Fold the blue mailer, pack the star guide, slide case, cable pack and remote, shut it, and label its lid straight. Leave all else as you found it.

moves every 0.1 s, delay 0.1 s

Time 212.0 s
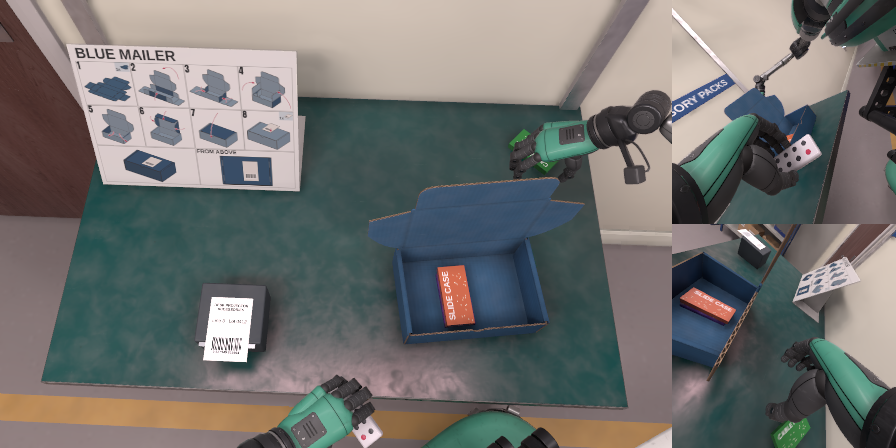C566 R592731379499600500402499518070t515505625i521589626m504589626r487590622l472591609e674688317 L505729271542586528429550451033t514482625i521434625m504434625r487435622l472438609e473640191

R514505518500532502500t500499500
R514506518500532501500
R514506517500532501500
R514505518500532502500
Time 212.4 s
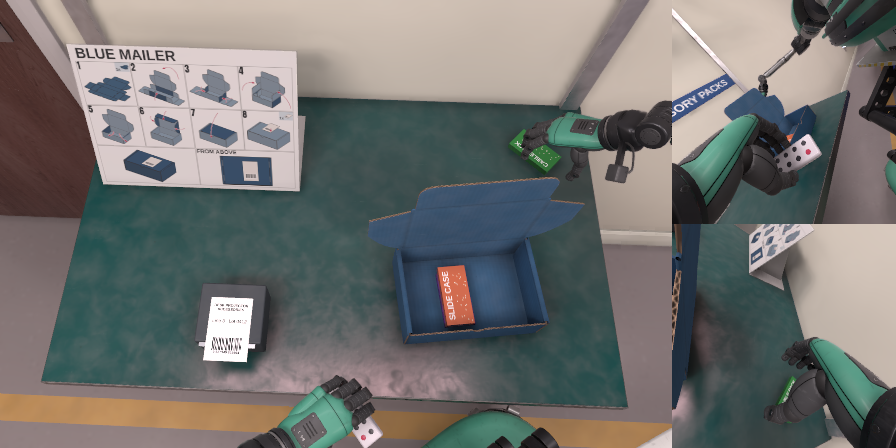C566 R597732386497600499416498555076t515502625i521592626m504592626r487593622l472594608e678685314 L505729271542586528429550451033t514482625i521434625m504434625r487435622l472438609e473640191

R514504518500532502500
R514505518499532501500 Lt501480496
R514506517499532501500
R514506518500532501500
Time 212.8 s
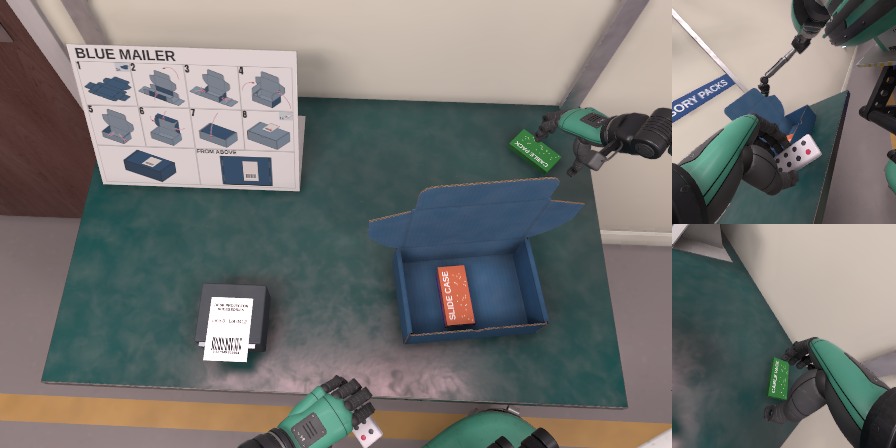C566 R604735394494600500453497588076t515502625i521592626m504592626r487593622l472594608e679684313 L505729271542586528429550451033t514482625i521434625m504434625r487435622l472438609e473640191

R514506518500532501500
R514505518500532501500
R512505517500532501500
R511506516500533501500
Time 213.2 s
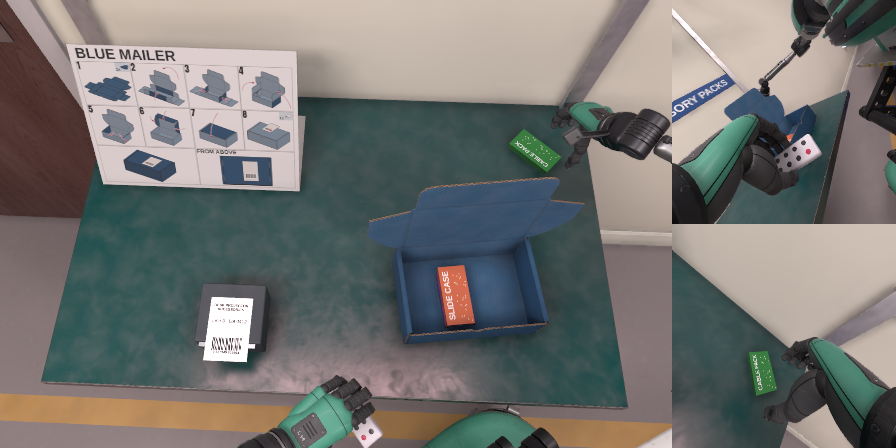C566 R609737401492600502496497600076t515502625i521592626m504592626r487593622l472594608e676688316 L505729271542586528429550451033t515482625i521434625m504434625r487435622l472438609e473640191

R508507514499533502500e480511514
R506508512499532502500e477512514
R503510512500530501500
R499516511500526500500
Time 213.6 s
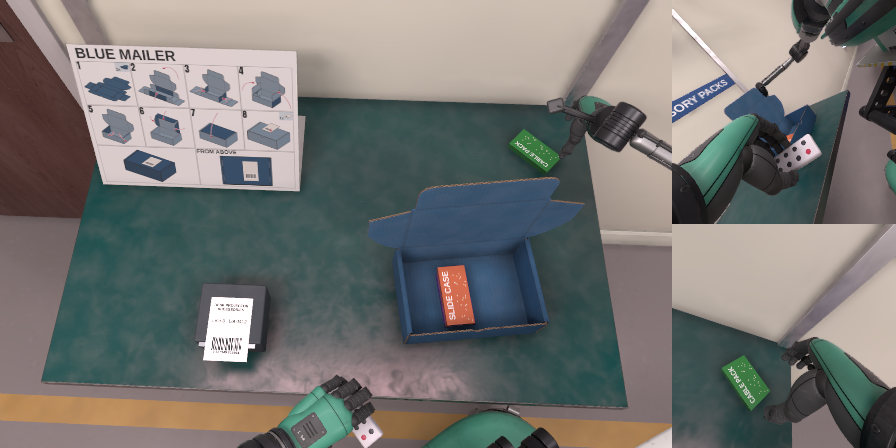C566 R613740408491599505541499591076t515502625i521592626m504592626r487593622l472594608e668693321 L505729271542586528429550451033t515482625i521434625m504434625r487435622l472438609e473640191

R488524509500516500500
R478530506
R475528502500501500500
R479521499
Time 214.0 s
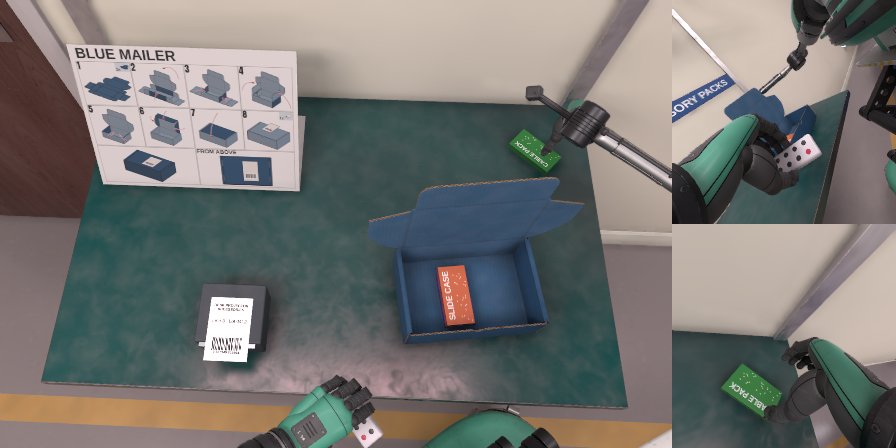C566 R611747411491599507562500579076t515502625i521592626m504592626r487593622l472594608e657700326 L505729271542586528429550451033t515482625i521434625m504434625r487435622l472438609e473640191

R488511498500500500500 Lr501504498
hold
hold
hold
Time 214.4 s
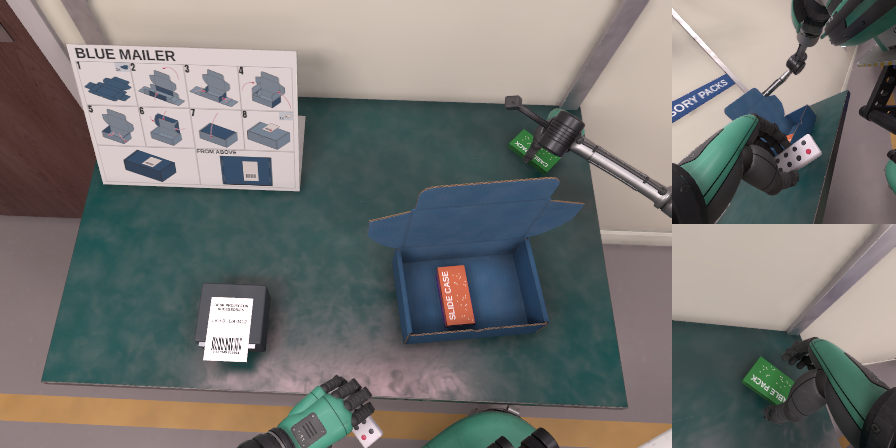C566 R604755412492599506562500578076t515502625i521592626m504592626r487593622l472594608e652703327 L505729271542586528429550451033t515482625i521434625m504435625r487435621l472438609e473640191

R500511501 Lr500502499
R500523501
R500527501
R500520501
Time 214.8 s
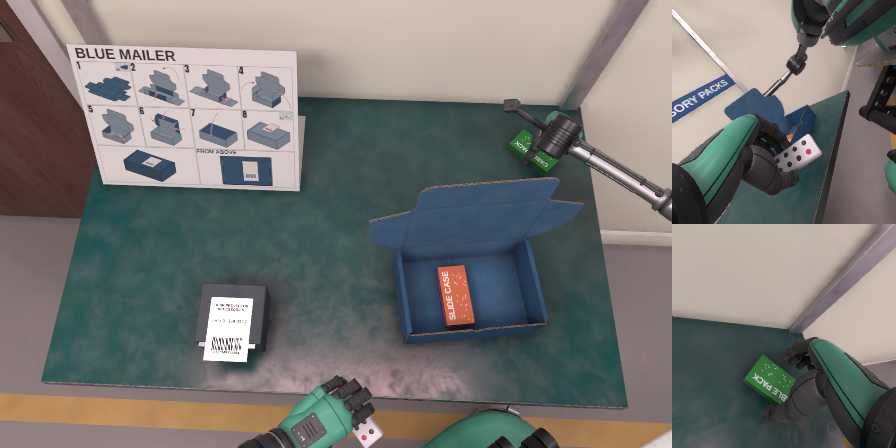C566 R604759412492599506562500578076t515502625i521592626m504592626r487593622l472594608e651705326 L505729271542586528429550451033t515482625i521434625m504435625r487435621l472438609e473640191

R500511500
R500510498499499500500t500504500i500496500m500496501r500496500l500491502
Rt500504500m500494501
Rt499504500m500494501r500496500l500492501
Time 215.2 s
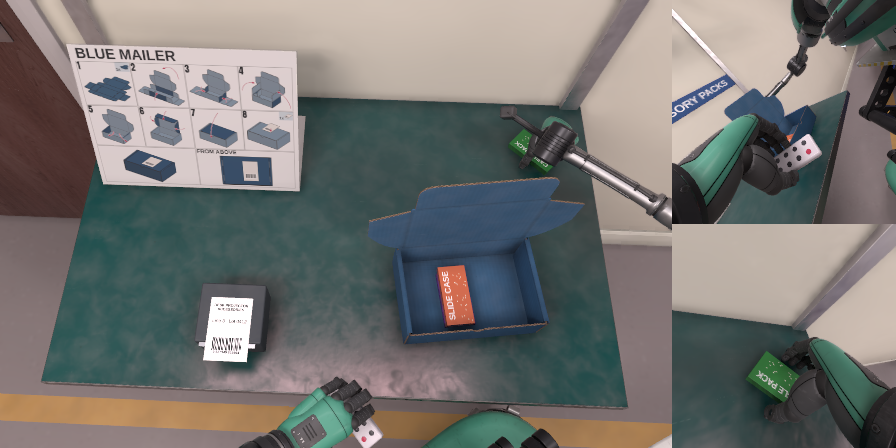C566 R604762412492599508562499579074t516502625i521591626m504592624r487592622l472592608e650706326 L505729270542586528429550451033t515482625i521434625m504435625r487435621l472438609e473640191

Rt499505500i500496500r500496500l500495500
Ri500496500r500496500l500496500
Rt499506500i500496500r500496500l500495500
Ri500496500r500495500l500495500
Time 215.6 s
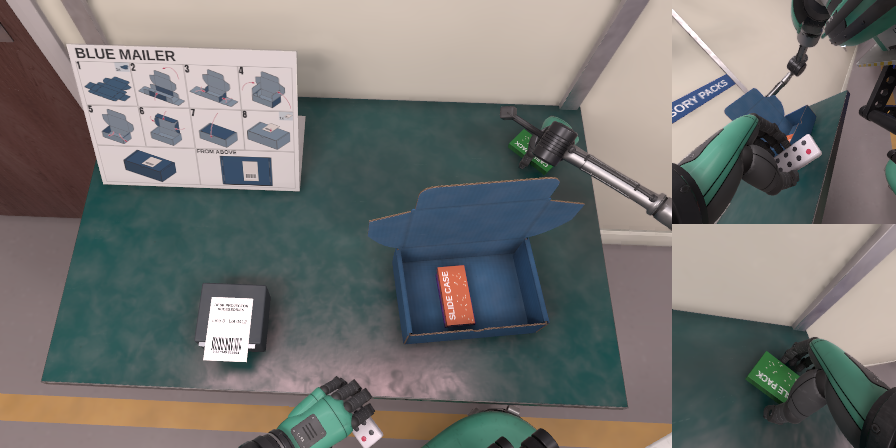C566 R604762412493599508562498579072t516502624i521585626m504591624r487586622l472582609e650706326 L505729270542586528429550451033t515482625i521434625m504435625r487435621l472438609e473640191

Rt499507500i500496500r500495500l500496500
Ri500496500r500495500l500496500
Rt499507500i500495500m500499501r500495500l500495500
Rt499507501i500495500r500495500
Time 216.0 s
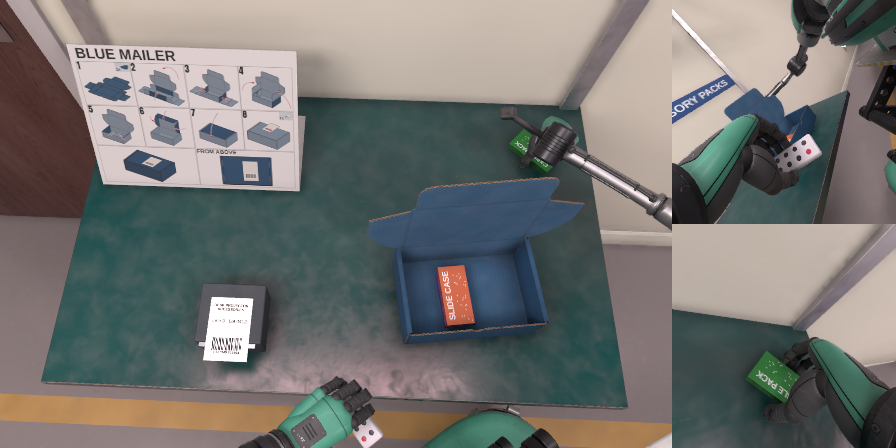C566 R604762412493599508562498579068t516503624i521581626m504591624r487580622l472576609e650706326 L505729270542586528429550451033t515482625i521434625m504435625r487435621l472438609e473640191

Rt499508501i500495500r500495500l500495500
Ri500494500r500495500l500495500 Lt499480496r500502500
R500509500t499506500i500494500m500499501r500494500l500495500
Rt499505500i500494500r500494500l500495500
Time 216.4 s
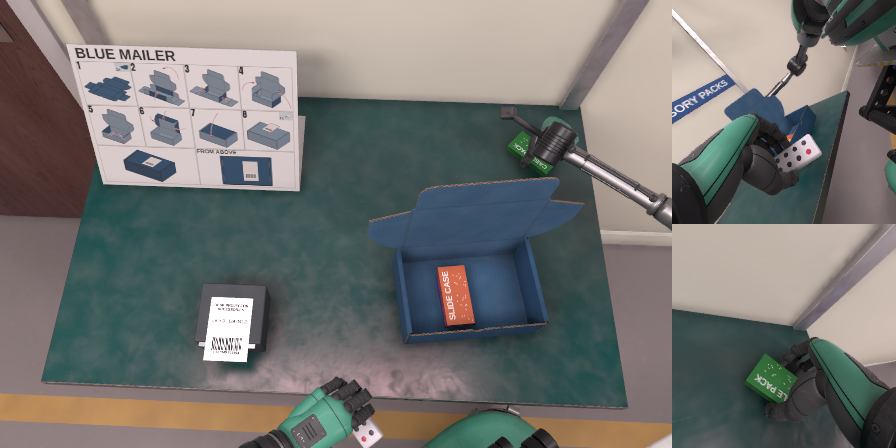C566 R603762412492599507562499579064t516505625i521574626m504592624r487574622l472570609e650706326 L505729270542586528429550451033t514482625i521434625m504434625r487435621l472438609e473640191

Ri500494500r500494500l500495500
Rt500502500i500498500m500499501r500497500l500498500
Rt500509500i500496499m500497501r500506500l500511500
Rt500516500i499493498m500496501
